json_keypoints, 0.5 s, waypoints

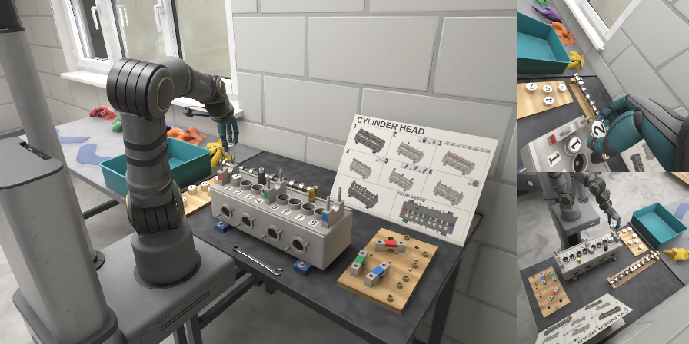R 402 134 1034, 0 0 -100, 93 37 0, 25, tips 12 19 104, 20 57 106, 5 57 105. Base. Camera -276 -609 1433, 66 61 -44, 66 -75 -5
{"arm": {"points": [402.1, 133.4, 1153.6, 380.8, 125.7, 1033.6, 422.5, 142.1, 1033.5], "thumb": [12.2, 19.2, 104.5], "index": [20.0, 56.6, 105.5], "middle": [5.2, 56.6, 104.8]}, "base": [0.0, 0.0, 0.000]}

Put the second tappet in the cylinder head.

{"arm": {"points": [409.9, 83.6, 1082.3, 396.1, 78.1, 962.3, 424.2, 88.5, 962.3], "thumb": [14.3, 36.4, 100.2], "index": [18.8, 47.6, 103.2], "middle": [5.1, 49.9, 102.2]}}
